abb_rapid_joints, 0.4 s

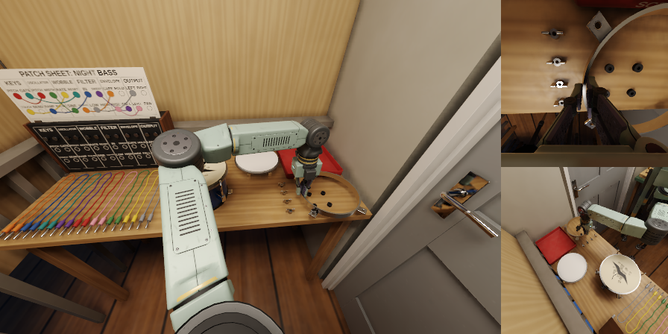R joints -13 107 90 102 72 83 -78, 608 -331 60, -1 -5 -100, -19 -98 5, 7. Torso joints 611. Head -16 39. Camera 239 -24 532, 75 -21 -63, -28 -96 0
MoveAbsJ [-12.7,107.4,89.9,102.0,72.4,83.4,-78.0], vmax, fine, tool0;
g_MoveTo 6.5;
Set_torso [611.1];
Set_head [-16.0,39.0];

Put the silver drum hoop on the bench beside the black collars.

MoveAbsJ [-12.2,105.3,92.5,102.9,74.9,80.7,-78.8], vmax, fine, tool0;
g_MoveTo 0.0;
